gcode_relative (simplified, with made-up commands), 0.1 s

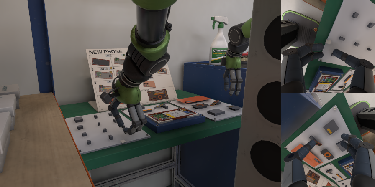R 296 -291 86, 0 0 -100, -86 50 0, 66, tips 0 -42 145, 12 41 147, -12 41 147. L 225 222 38, 12 2 -99, 95 29 12, 21, tips 0 20 129, 12 -18 130, -12 -18 130. Base. Camera -282 428 271, 87 -44 -23, -46 -89 -2

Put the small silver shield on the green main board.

T1 G91 G1 X-0.3 Y-0.2 Z0.0
T2 G91 G1 X-0.1 Y-1.0 Z-2.1 A0.0 B-0.2 C-0.2 S20.8
